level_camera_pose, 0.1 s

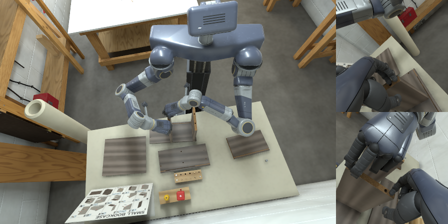R -92 974 315, 5 100 -1, 100 -4 3, 16, tips 15 24 124, 15 66 125, 6 44 75, -10 40 66, -22 39 60. L -57 975 417, -6 100 0, 100 6 4, 28, tips 15 -25 124, 23 -67 125, 6 -69 125, -10 -40 66, -22 -39 59. Base. Camera 2031, -7 91 40, 100 8 0
R477743329505600499600496503016t500500500i500500500m500500500r500500500l500500500 L486744354494600500600506504028t500500500i500500500m500500500r500500500l500500500 B500500500

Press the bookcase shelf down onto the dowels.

R477749329500600500600499503030i499526501l500501500 L486750354500600501600500503042i504479502m500493504r500500501
